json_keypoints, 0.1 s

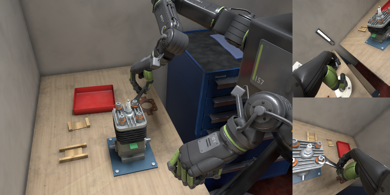R 380 -283 199, -1 -3 -100, 67 -74 1, 10, tips 15 34 124, 23 58 125, 7 59 125, -10 43 56, -22 42 51. L 424 137 233, 0 0 -100, -92 39 0, 18, tips 17 -23 106, 17 -70 108, 6 -44 74, -10 -40 66, -21 -39 60. Base. Camera 659 437 706, -31 -76 -57, -92 38 0
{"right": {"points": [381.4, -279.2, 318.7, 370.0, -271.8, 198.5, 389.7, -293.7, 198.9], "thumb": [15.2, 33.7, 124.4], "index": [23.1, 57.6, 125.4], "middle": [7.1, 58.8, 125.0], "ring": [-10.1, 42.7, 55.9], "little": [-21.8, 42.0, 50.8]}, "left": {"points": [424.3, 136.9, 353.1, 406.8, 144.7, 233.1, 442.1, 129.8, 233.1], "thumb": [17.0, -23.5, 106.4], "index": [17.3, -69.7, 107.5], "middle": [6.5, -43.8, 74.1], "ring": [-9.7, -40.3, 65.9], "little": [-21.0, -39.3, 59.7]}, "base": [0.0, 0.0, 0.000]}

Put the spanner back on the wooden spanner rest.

{"right": {"points": [380.4, -279.4, 319.7, 372.1, -275.5, 199.6, 385.3, -290.4, 199.9], "thumb": [16.4, 42.7, 121.9], "index": [22.9, 52.1, 123.5], "middle": [6.7, 54.4, 123.2], "ring": [-10.7, 42.2, 56.4], "little": [-21.0, 41.2, 51.4]}, "left": {"points": [424.1, 137.2, 353.3, 406.5, 145.0, 233.3, 442.0, 130.0, 233.3], "thumb": [17.2, -22.9, 106.5], "index": [17.3, -69.8, 107.5], "middle": [6.5, -43.9, 73.6], "ring": [-9.7, -40.4, 65.8], "little": [-20.7, -39.3, 59.7]}, "base": [0.0, -0.1, 0.000]}
